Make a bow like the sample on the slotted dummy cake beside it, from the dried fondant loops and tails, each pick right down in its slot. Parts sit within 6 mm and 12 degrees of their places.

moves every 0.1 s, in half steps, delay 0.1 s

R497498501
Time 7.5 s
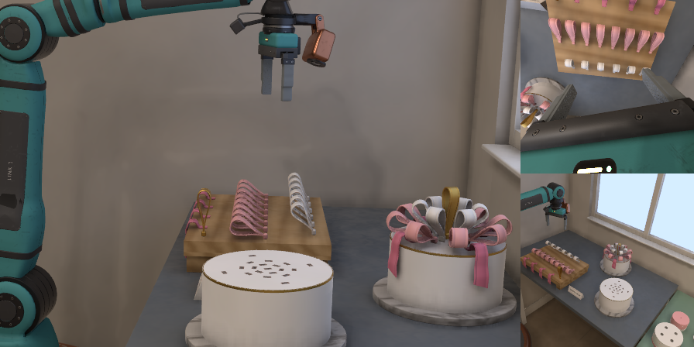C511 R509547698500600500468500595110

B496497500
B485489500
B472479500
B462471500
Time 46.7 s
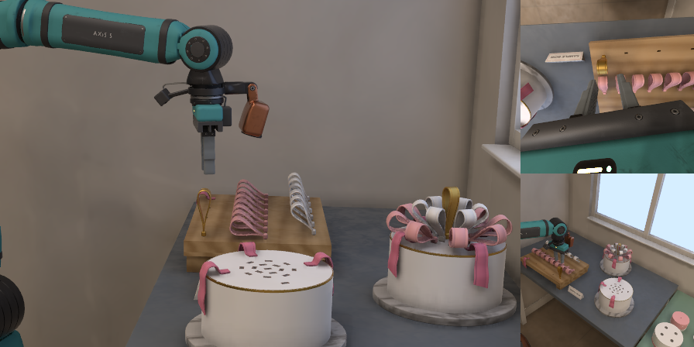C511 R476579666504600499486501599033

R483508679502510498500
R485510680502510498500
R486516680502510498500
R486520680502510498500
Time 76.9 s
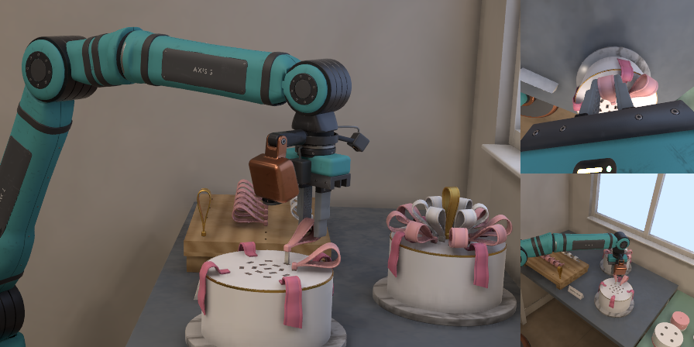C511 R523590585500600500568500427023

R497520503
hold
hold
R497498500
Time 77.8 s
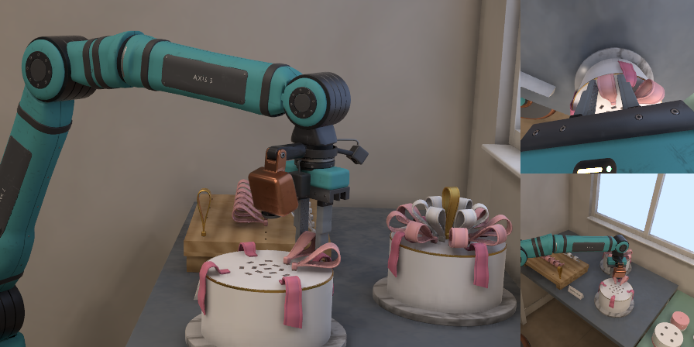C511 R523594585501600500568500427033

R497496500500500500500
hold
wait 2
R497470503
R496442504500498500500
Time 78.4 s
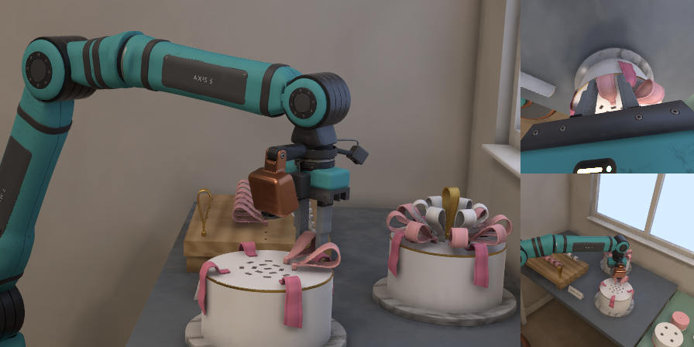C511 R523593585500600500568500427033

R491404522500480500500
R483386544499458501500
R469398587499430501500
R455424627497410500500
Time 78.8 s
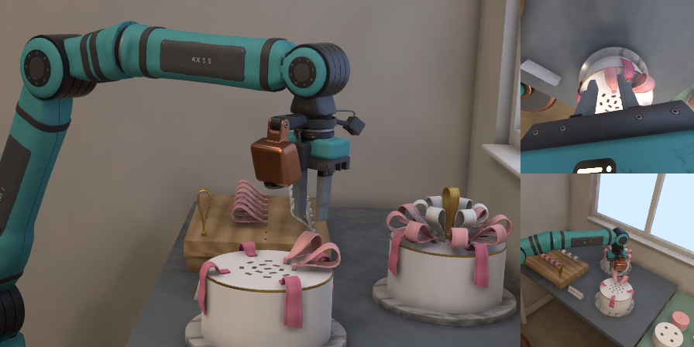C511 R520576593500600500584500446033

R445456655497398500500
R440476668497394499500
R438490671498392501500
R440496672498392500500
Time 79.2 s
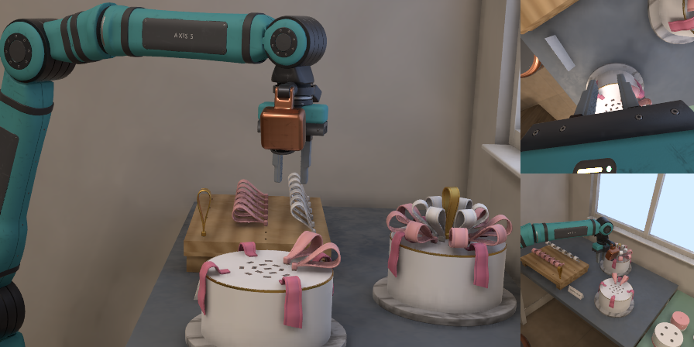C511 R512572616500600498600500494033

R440500672498392500500
R439502673498392500500
R440510673499392498500
R442518671499392497500
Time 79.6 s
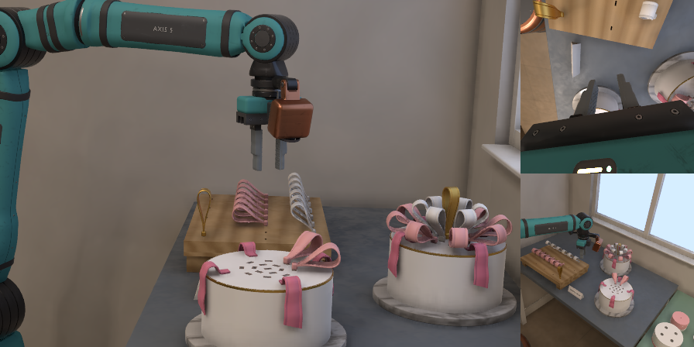C511 R503573644502600497585500552033

R443536667499392497500
R444554660500392497500
R453578637500396497500
R462596612501404497500
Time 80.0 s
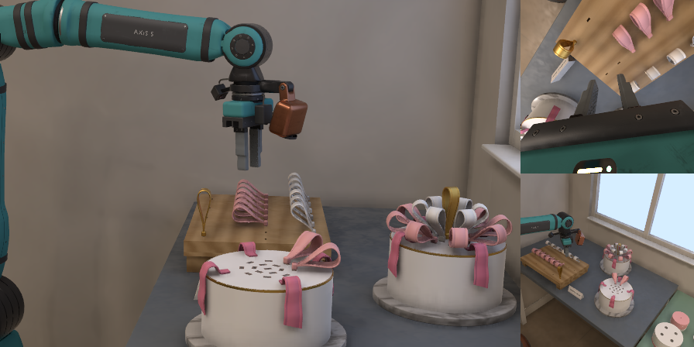C511 R495581669504600498541500591033

R476598574501422497500
R485584542501442498500
R493554517502464500500
hold
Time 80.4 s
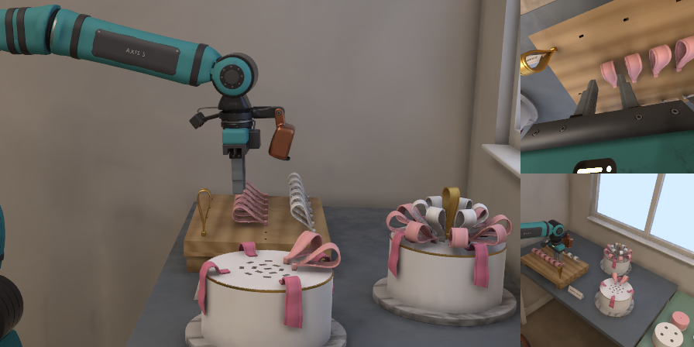C511 R492595679506600500504500600033

R498506502500494500500
hold
hold
hold
R498522500
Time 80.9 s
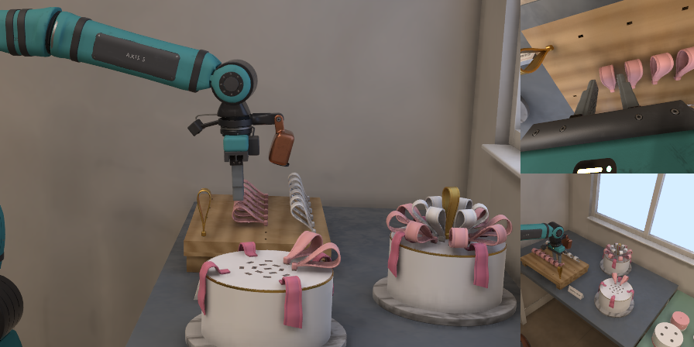C511 R492596679506600500501500600033

R498544500
R498558500
R500552500
R498534502
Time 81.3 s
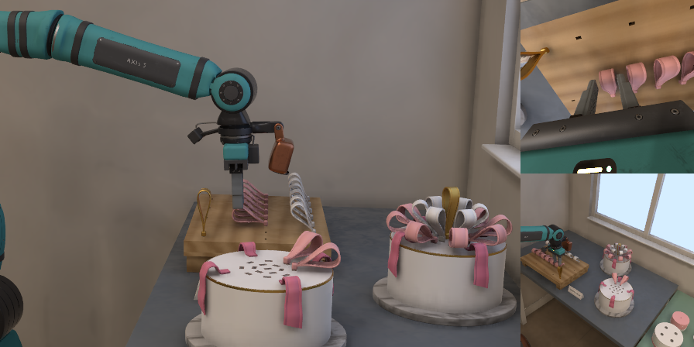C511 R492603679506600500501500600033

hold
R498504502
hold
hold
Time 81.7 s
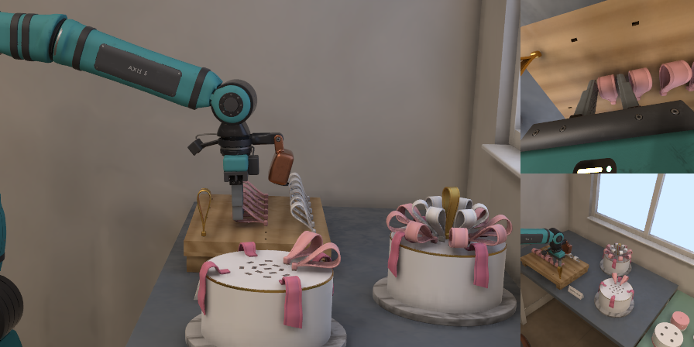C511 R492606679506600500501500600033

R498498500500500500497
hold
R498498500500500500497
hold
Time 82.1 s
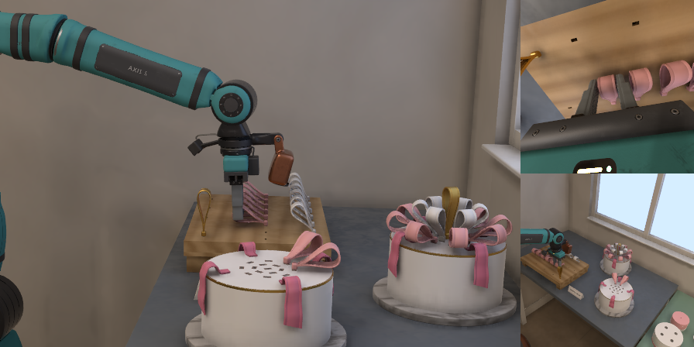C511 R492606679506600500501500600027

R498498500500500498497
hold
R498498500500500500497
R498498500500500500500
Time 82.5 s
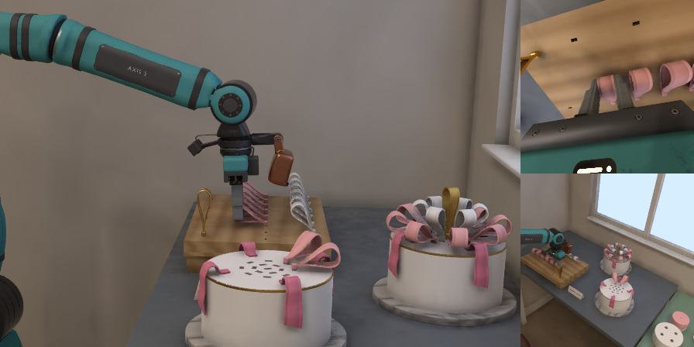C511 R492606679506600500501500600024

R498498500500500500497
R498498502500500500497
R498486502500500500497
R496462502
R494434500
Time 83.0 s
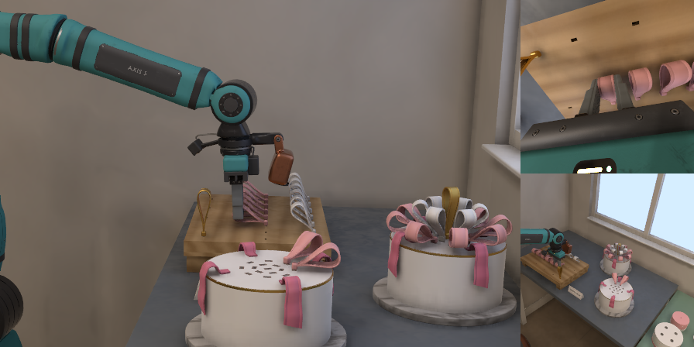C511 R492605679506600500501500600023

R492412500
R494396490500512500500
R500384470500532500500
R507384436500554502497
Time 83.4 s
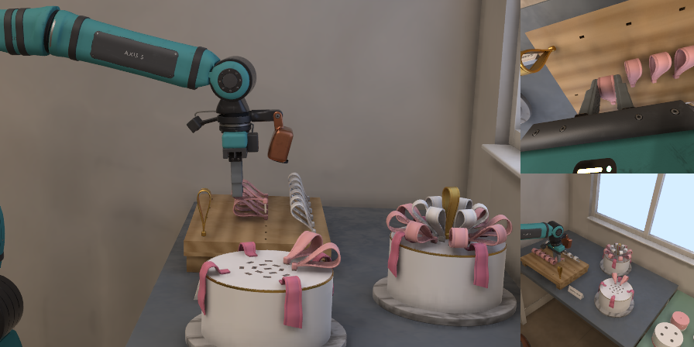C511 R491590678506600500506500600023

R515400399500570502500
R521426368501578504500
R526450347501580504500
R527468336501582504500
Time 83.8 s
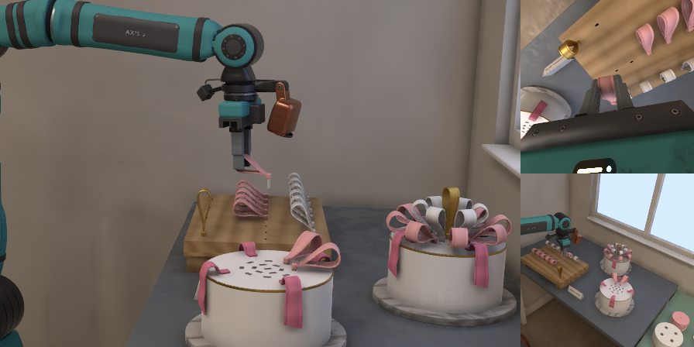C511 R494576659504600499545499589023

R527480332501582502500
R526490332501582502500
R526496332500580503500
R528498334500580503500
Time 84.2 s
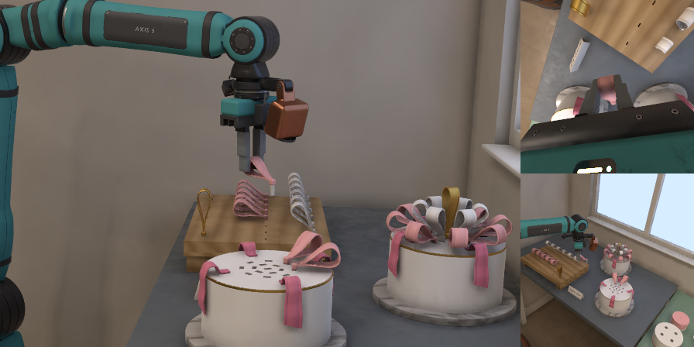C511 R499574633502600499580499560023

R528500333500580503500
R526500339502578501500
R525502347502574501500
R521506370500564500500
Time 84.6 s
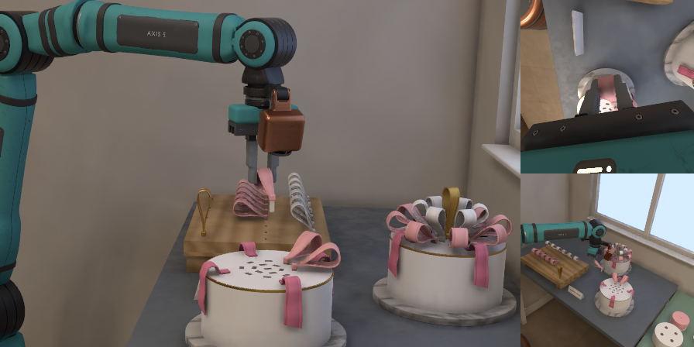C511 R504574604500600500599500516023

R517512399500550500500
R510512435500534500500
R504506466
R500502486
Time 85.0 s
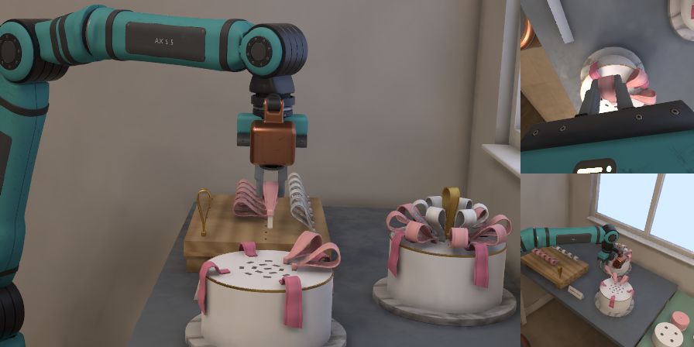C511 R506576593500600501600500497023

hold
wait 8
R496496502
hold
hold
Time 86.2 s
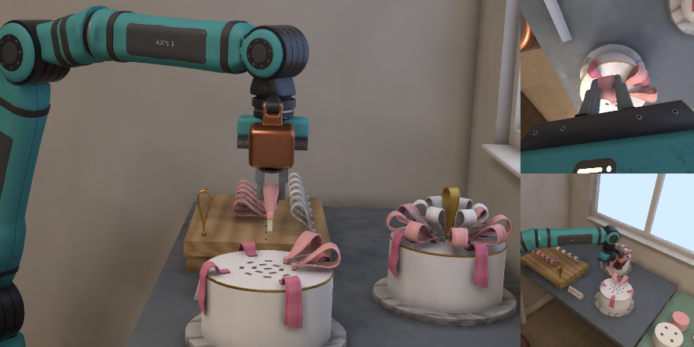C511 R506576593500600500600500497023

R498524502
R498550502
R498566502
R498562502
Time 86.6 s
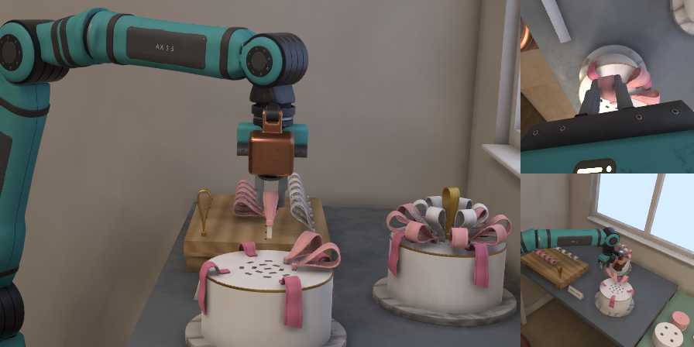C511 R506582593500600500600500497023

R496550502
R498540502
R498534502
R498530500
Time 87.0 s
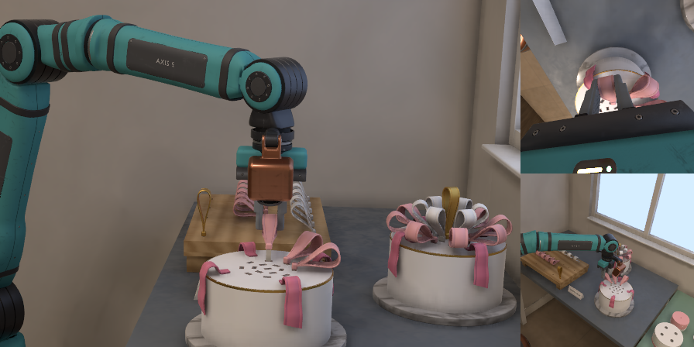C511 R506590593500600500600500497023

R498520500
hold
hold
R496498502
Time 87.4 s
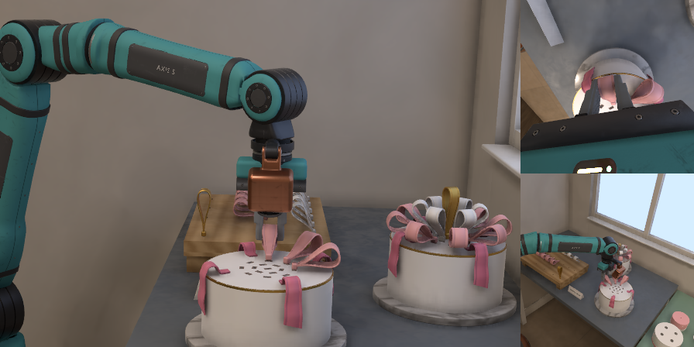C511 R506593593500600500600500497023

hold
hold
R498496500500500500510
hold
hold
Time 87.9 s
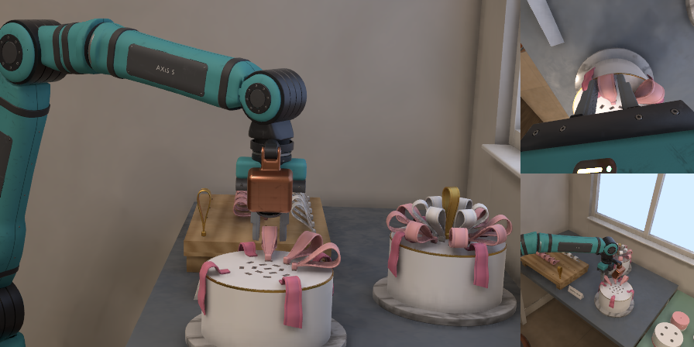C511 R506593593500600500600500497033

hold
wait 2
R498474502
R496448506500498500500
R493422532498484500500
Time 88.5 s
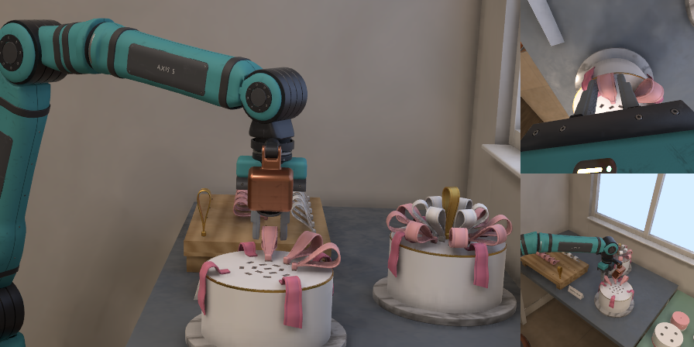C511 R506590593500600500600500497033

R488414564498466500500
R482428608498448498500
R477452639498438498500
R474476660498432500500
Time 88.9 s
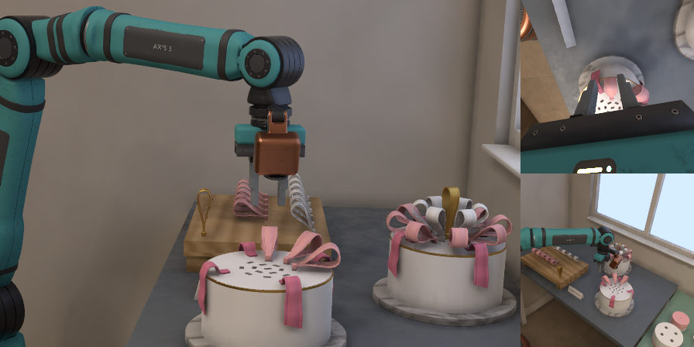C511 R504579606501600499598500520033

R472490668498430500500
R471496669498428499500
R472498670499428497500
R471498671499428497500
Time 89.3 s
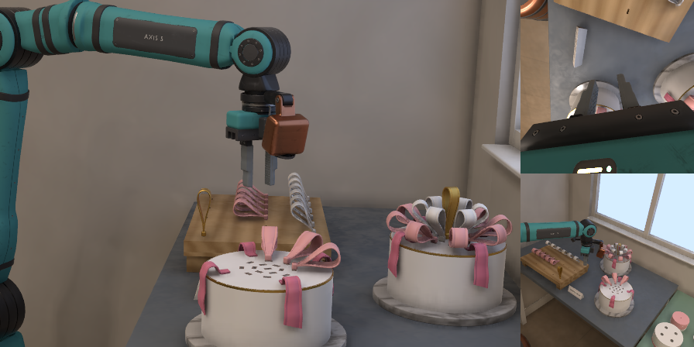C511 R500578633501600498583500556033

R472500672499428497500
R473506671500428497500
R473512671499430499500
R473524669499430498500
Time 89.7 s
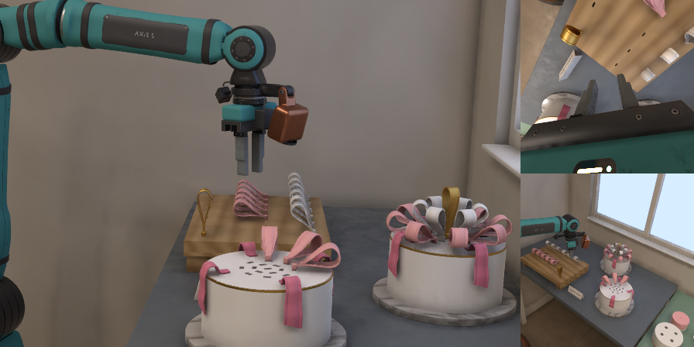C511 R496579664503600497550501587033

R472536665501430497500
R476556647501432497500
R480572624501438497500
R487576585501450498500
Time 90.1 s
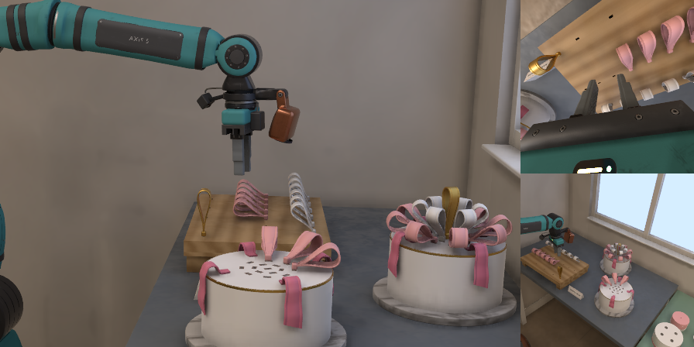C511 R492587685505600498519501598033

R493570550502462498500
R497546523
R499524508502488500500
hold
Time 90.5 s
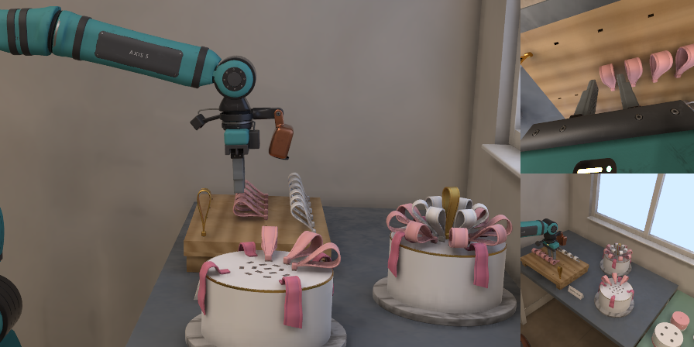C511 R492596691506600500501500600033

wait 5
R498498500
hold
hold
R498522500
R498546500
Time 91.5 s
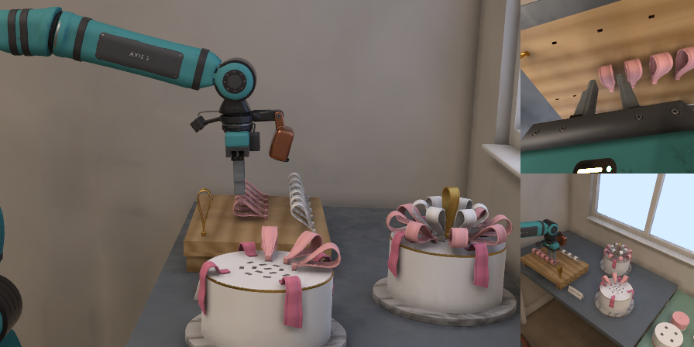C511 R492596691506600500501500600033

R498560500
R498552500
R498534500
hold
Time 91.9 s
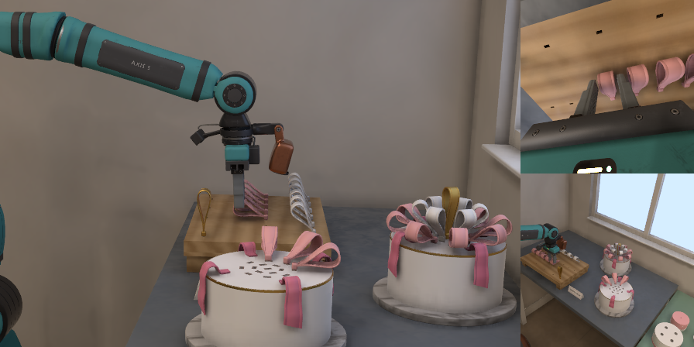C511 R492606691506600500501500600033

hold
hold
hold
R498498500500500500497
hold
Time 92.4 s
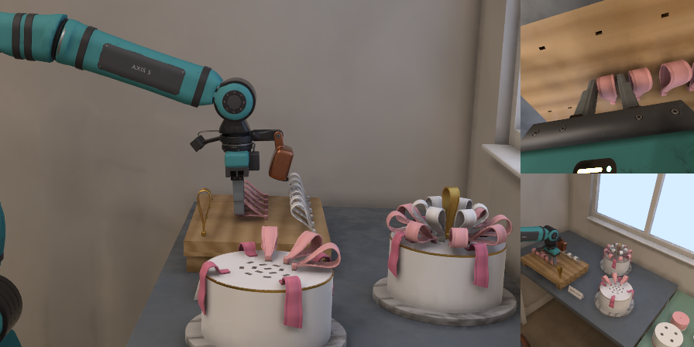C511 R492606691506600500501500600033

R498498500500500500497
hold
R498498500500500500497
hold
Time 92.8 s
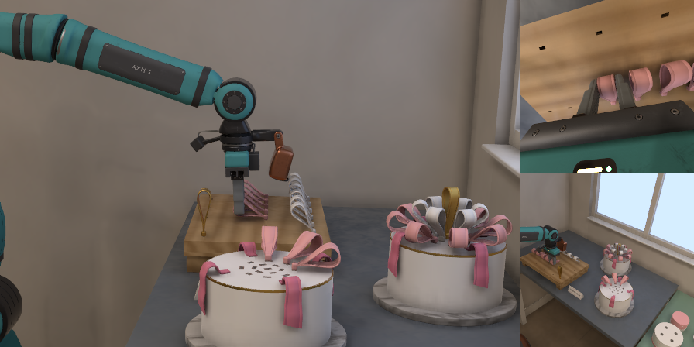C511 R492606691506600500501500600025

R498498500500500500497
hold
R498494500500500498497
R496474500500500498497
R494450500
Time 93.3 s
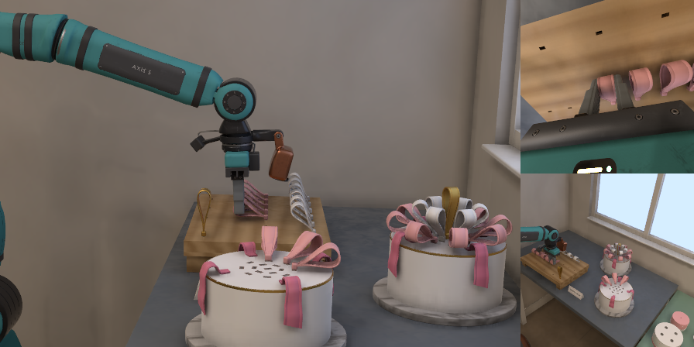C511 R492606691506600500501500600024

R492422500
R492404498500502500500
R494386478500510502497
R495380452500520502500
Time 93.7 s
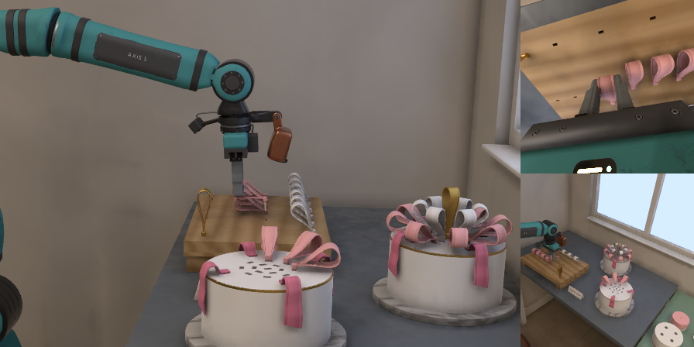C511 R491592691506600500502500600023

R496392410500528502497
R495414374500534502500
R496440348500536504500
R494460333501536504500
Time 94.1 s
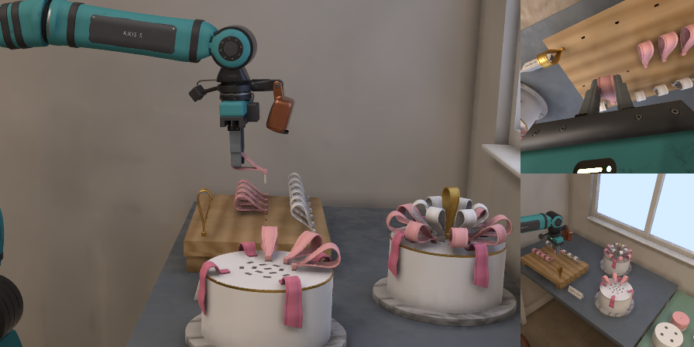C511 R491577674505600500519499598023

R495476328499536504500
R493486324499536502500
R495492324499536502500
R494496324499536503500
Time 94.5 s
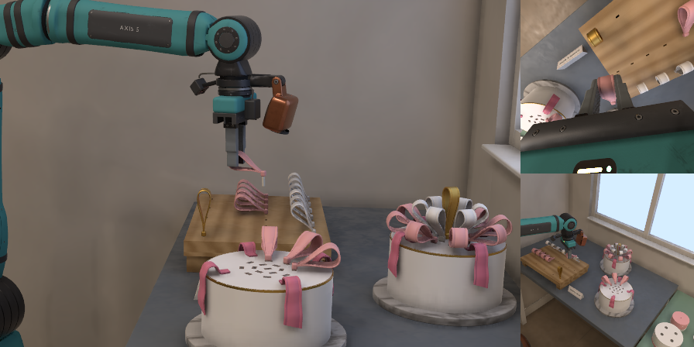C511 R490574646503600500538499592023

R494498325499534503500
R494500325499534503500
R495500326499536503500
R494500326499536503500
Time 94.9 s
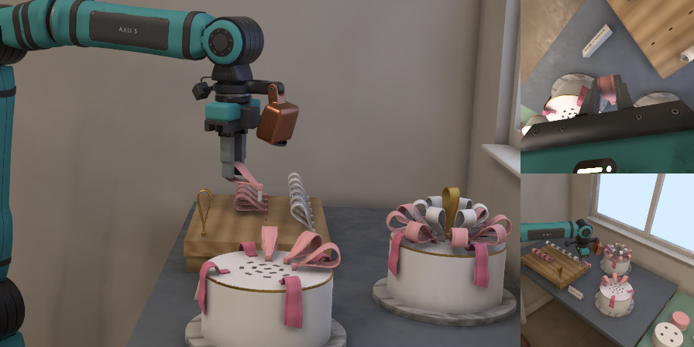C511 R490574618502600500556499583023

R494502333499534503500
R493504348500530503500
R495508377500526500500
R495512411500520500500
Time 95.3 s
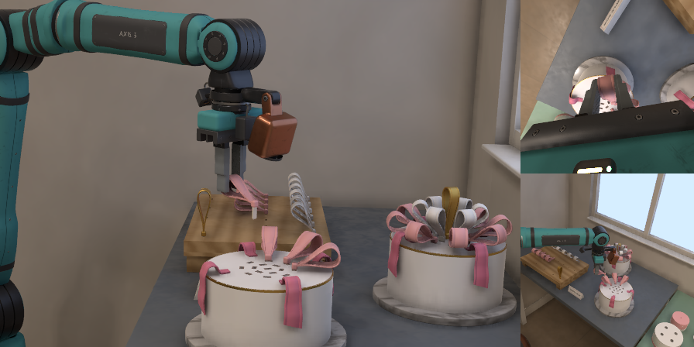C511 R489574593500600501569499572023

R497510448
hold
hold
hold
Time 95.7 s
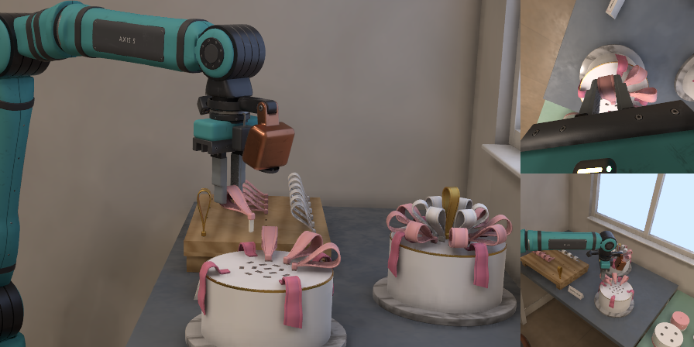C511 R489576586500600501573499568023

hold
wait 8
R497524503
R497550503
R497566503
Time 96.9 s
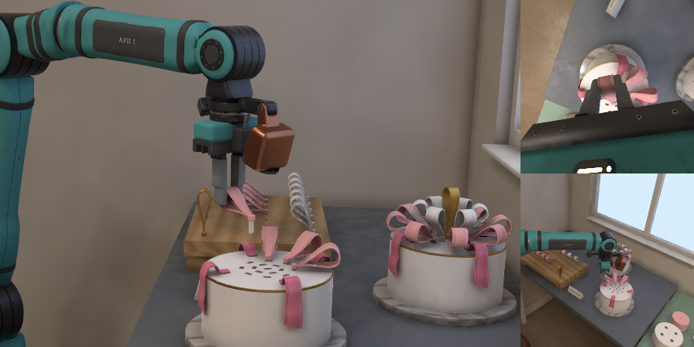C511 R489579586500600500573499568023

R496564502
R497552500
R497542500
R497534500
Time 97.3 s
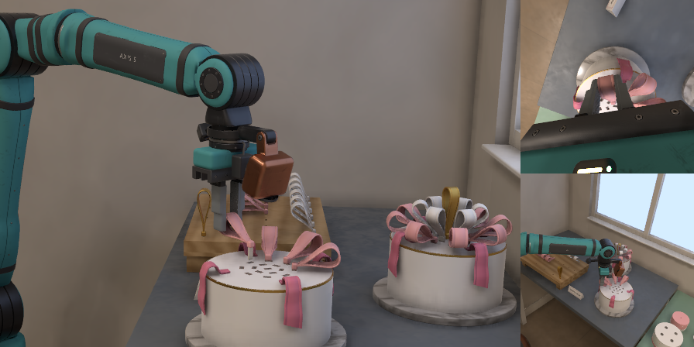C511 R489589586500600500573500568023

R497530503
R497520503
hold
hold
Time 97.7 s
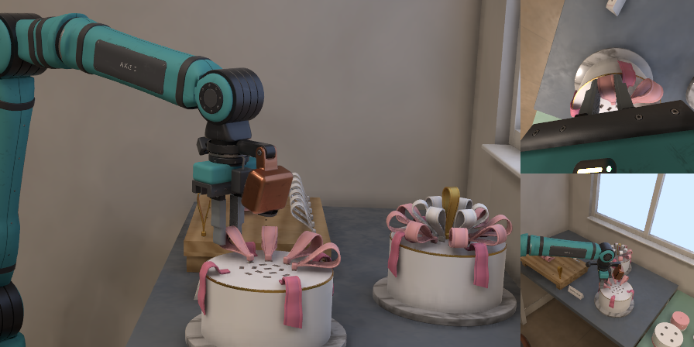C511 R489593586500600500573500568023

hold
R497496500500500500510
hold
hold
hold
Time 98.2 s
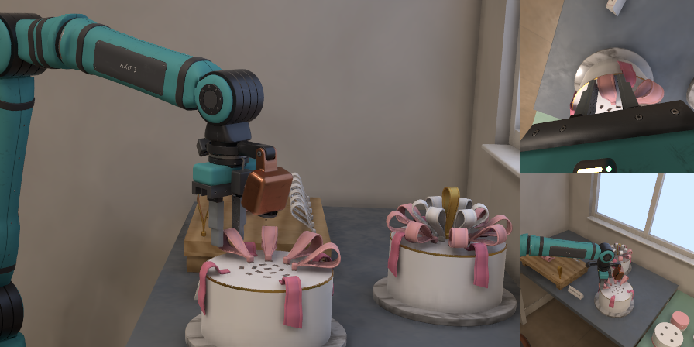C511 R489593586500600500573500568033

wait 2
R499474501
R499448504
R498416520500494500500
R497398544499486499500
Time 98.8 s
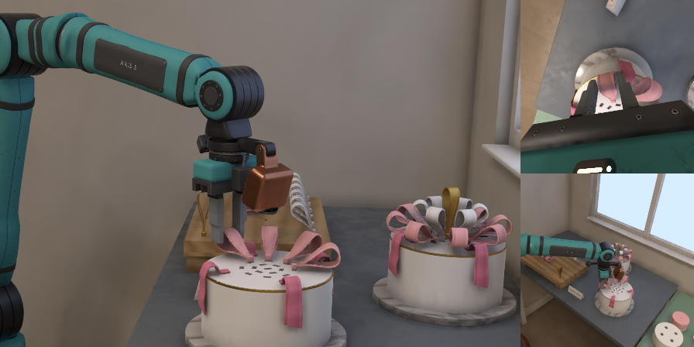C511 R489589587500600500573500568033

R498402584499480499500
R500420620499474499500
R501448649499472499500
R501468663499470499500
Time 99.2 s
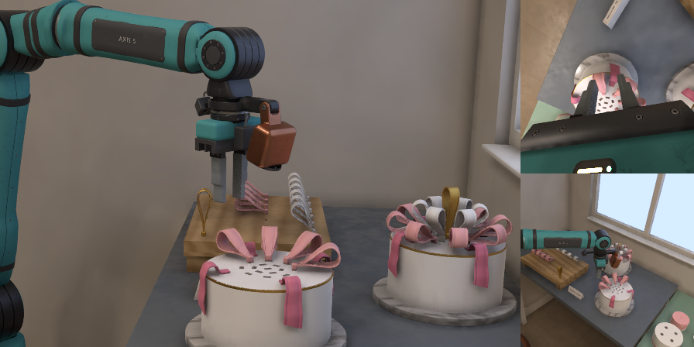C511 R490575600501600499565500576033

R500482668499472498500
R500490670500472497500
R501496670501472497500
R501498670501470497500
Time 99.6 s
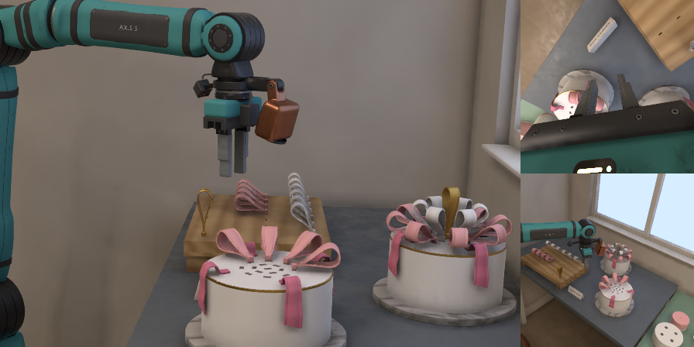C511 R490572626502600498552500585033

R501500668501470497500
R501502669501470497500
R502504669501472497500
R502512669501472497500
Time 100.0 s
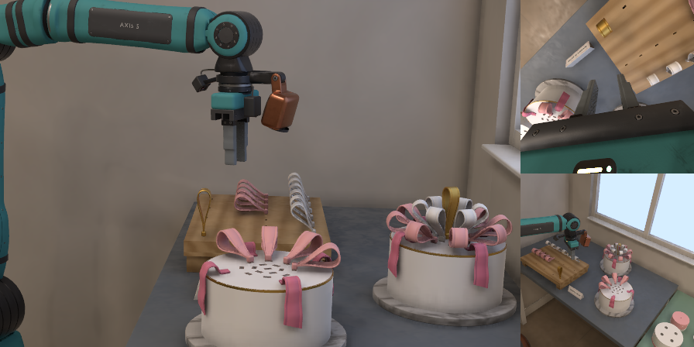C511 R491572657503600498535500594033

R503518668501472497500
R501530666501470497500
R502544664501470498500
R502560654501472498500
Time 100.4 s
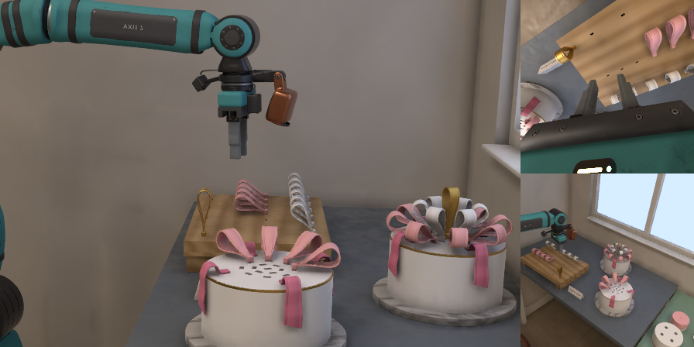C511 R491577683505600498519501598033

R502578632502474498500
R502592603502476498500
R500590566502480498500
R501576536502484500500
